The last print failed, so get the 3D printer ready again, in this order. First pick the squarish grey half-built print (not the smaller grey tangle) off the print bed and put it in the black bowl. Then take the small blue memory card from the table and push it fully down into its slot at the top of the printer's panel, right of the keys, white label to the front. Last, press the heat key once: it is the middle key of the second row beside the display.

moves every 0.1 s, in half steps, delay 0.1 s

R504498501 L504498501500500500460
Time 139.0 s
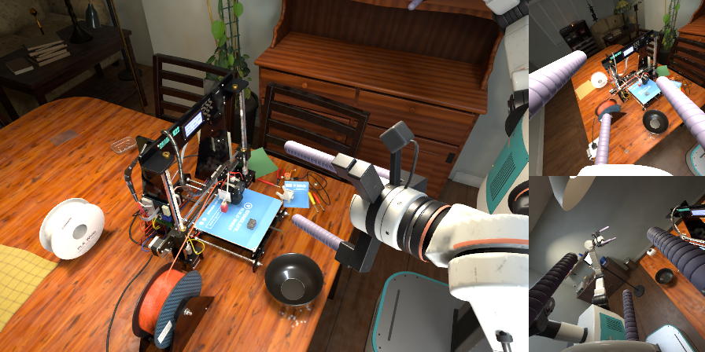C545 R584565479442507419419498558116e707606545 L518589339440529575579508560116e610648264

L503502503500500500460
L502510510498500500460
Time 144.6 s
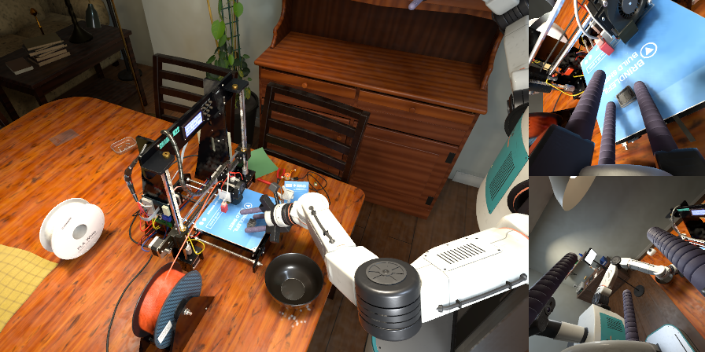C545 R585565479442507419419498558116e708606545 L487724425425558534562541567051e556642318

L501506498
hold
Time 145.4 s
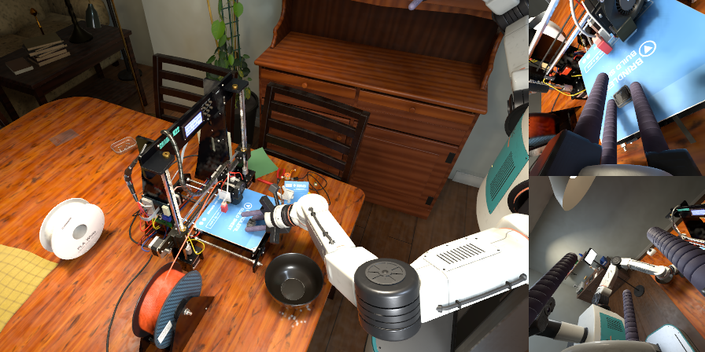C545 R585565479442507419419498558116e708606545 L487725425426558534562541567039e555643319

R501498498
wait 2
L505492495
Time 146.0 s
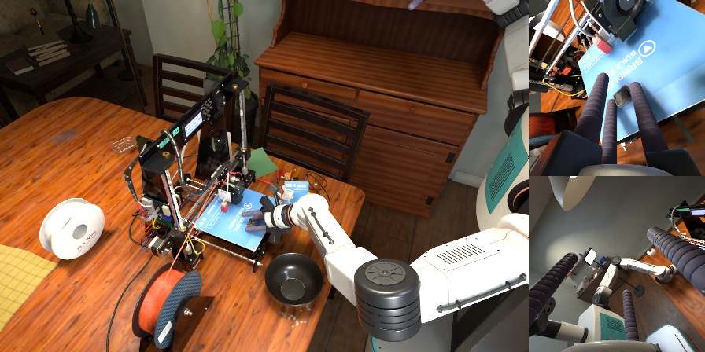C545 R585565479442507419419498558116e708606545 L488725425426558534562541567039e556643318

L522458470
L535462450496498493500
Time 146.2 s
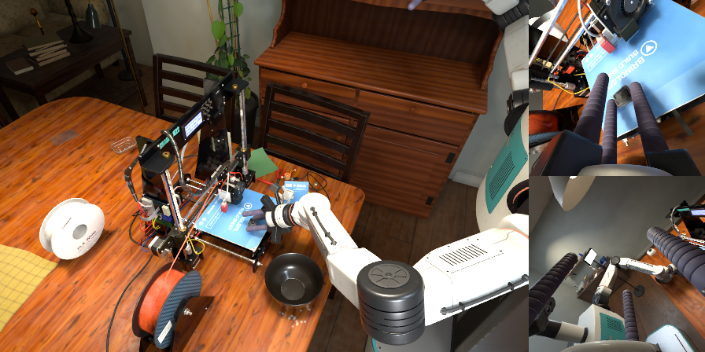C545 R584565479442507419419499558116e708606545 L489722423426558534562541567039e557641316

L549476431494494483500
L557494420492492477500
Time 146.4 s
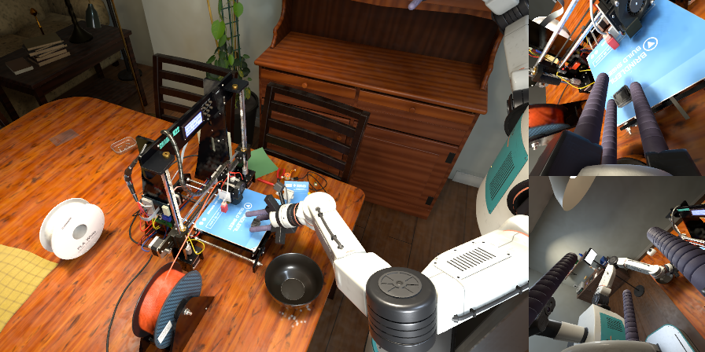C545 R585565479442507419419498558116e708606545 L492718418427560533563540567039e559638310

L562510415490492476500
L562516415490492476500
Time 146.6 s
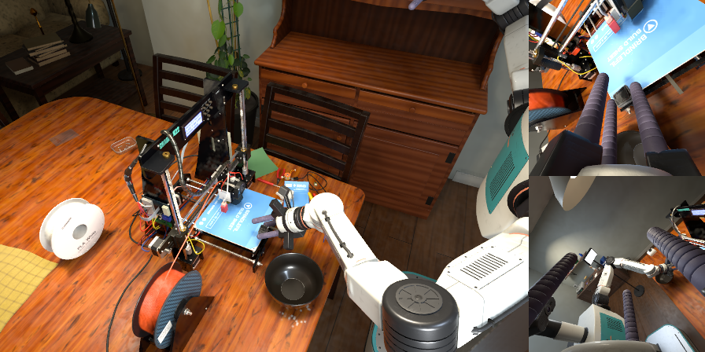C545 R585564479442507419419498558116e708606545 L499717409431566529564537568039e563636303

L560518417490490476500
L554516425490492478500
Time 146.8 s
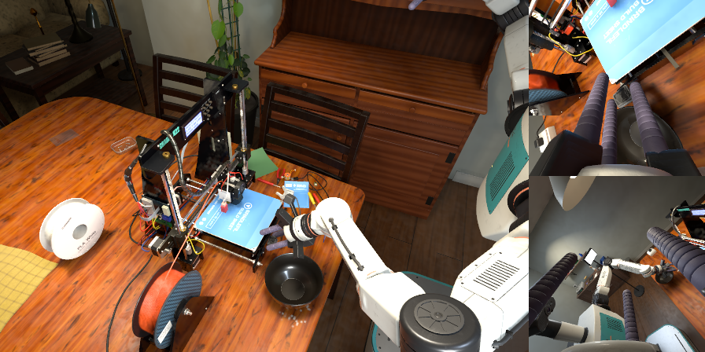C545 R585565479442507419419498558116e708606545 L505718400436573525565534568039e568635296

L547512437491494482500
L537510450494494485500
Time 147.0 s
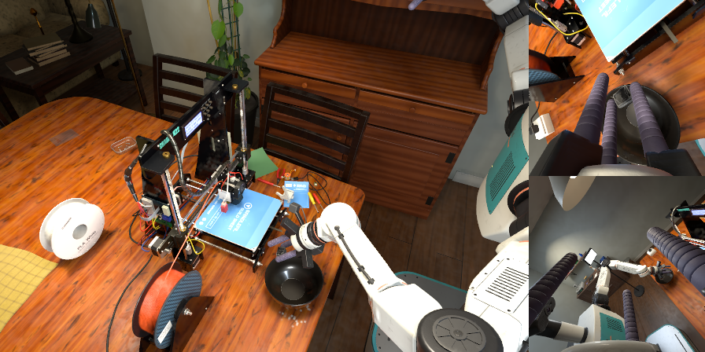C545 R585564479442507419419498558116e707606545 L511720392442579521565530569039e572635290

L529508460495496489500
L520506472496498493500
